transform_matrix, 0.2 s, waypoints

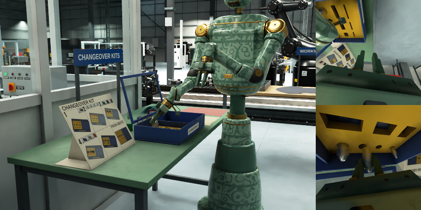R 536 -279 82, 41 -50 -76, 77 63 1, 24. L 444 -16 307, 46 0 -89, 3 100 1, 23. Base. Camera 1948 898 504, -77 -62 -17, -63 78 -1
right matrix: -0.477 0.775 0.414 0.536 0.596 0.632 -0.495 -0.279 -0.646 0.011 -0.764 0.082; gripper: 0.024
left matrix: -0.889 0.030 0.458 0.444 0.031 0.999 -0.005 -0.016 -0.458 0.010 -0.889 0.307; gripper: 0.023
base: 0.000 0.000 0.000

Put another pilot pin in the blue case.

right matrix: -0.478 0.775 0.413 0.537 0.596 0.632 -0.495 -0.279 -0.645 0.009 -0.764 0.083; gripper: 0.014
left matrix: -0.887 0.028 0.461 0.444 0.027 1.000 -0.010 -0.016 -0.461 0.004 -0.887 0.307
base: 0.000 0.000 0.001
